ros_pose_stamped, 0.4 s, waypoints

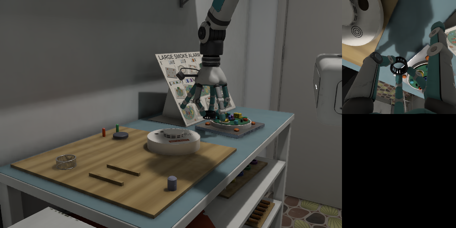R 465 -337 90, 0 1 -100, -51 -86 -1, 38, tips 0 -26 146, 100 -32 140, 16 22 146, -16 23 146, -90 -29 145. Base. Camera 187 655 326, 38 -90 -23, -92 -39 0
pose: {position: {x: 0.4649, y: -0.3367, z: 0.0896}, orientation: {x: -0.964, y: 0.266, z: 0.002, w: 0.004}}
gripper: {position: 0.0382}
thumb: {thumb_x: 0.0000, thumb_y: -0.0258, thumb_z: 0.1464}
index: {index_x: 0.0998, index_y: -0.0323, index_z: 0.1401}
middle: {middle_x: 0.0162, middle_y: 0.0223, middle_z: 0.1461}
ring: {ring_x: -0.0164, ring_y: 0.0225, ring_z: 0.1462}
little: {little_x: -0.0900, little_y: -0.0291, little_z: 0.1450}
base: {forward: 0.0000, left: 0.0000, turn_left: 0.000}

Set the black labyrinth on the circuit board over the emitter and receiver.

pose: {position: {x: 0.4329, y: -0.4353, z: 0.0871}, orientation: {x: -0.948, y: 0.318, z: -0.002, w: 0.001}}
gripper: {position: 0.0236}
thumb: {thumb_x: 0.0000, thumb_y: -0.0149, thumb_z: 0.1412}
index: {index_x: 0.0997, index_y: -0.0322, index_z: 0.1406}
middle: {middle_x: 0.0107, middle_y: 0.0142, middle_z: 0.1418}
ring: {ring_x: -0.0108, ring_y: 0.0144, ring_z: 0.1418}
little: {little_x: -0.0897, little_y: -0.0292, little_z: 0.1452}
base: {forward: 0.0005, left: -0.0002, turn_left: 0.000}
